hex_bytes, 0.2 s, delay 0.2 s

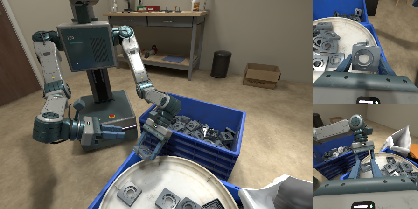R -138 375 408, 85 41 33, 41 -14 -90, 29. L -54 495 428, -49 72 -49, -71 -2 70, 74. Camera 983, -1 54 84, 100 2 0

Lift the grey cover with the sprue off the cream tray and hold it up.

8017FC828800800800BC787E81D7A37588E594469F
